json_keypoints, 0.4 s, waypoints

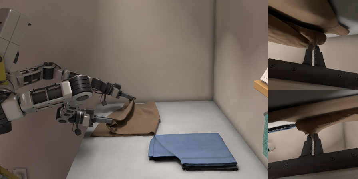R 499 -105 842, 95 -23 -22, 24 97 0, 7. L 728 197 848, 89 -13 -44, 15 99 0, 6. Base. Camera 66 -1491 1350, 37 90 -24, 92 -39 -4
{"right": {"points": [384.7, -77.1, 868.0, 495.4, -117.7, 841.9, 501.7, -91.9, 841.9]}, "left": {"points": [621.3, 213.0, 900.9, 729.7, 209.8, 847.9, 725.8, 184.0, 847.9]}, "base": [0.0, 0.0, 0.000]}

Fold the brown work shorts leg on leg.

{"right": {"points": [378.2, -74.5, 852.8, 490.1, -114.4, 831.9, 495.9, -90.5, 831.9]}, "left": {"points": [617.7, 214.4, 897.1, 726.1, 212.1, 843.9, 722.0, 184.8, 843.9]}, "base": [0.5, -0.1, 0.000]}
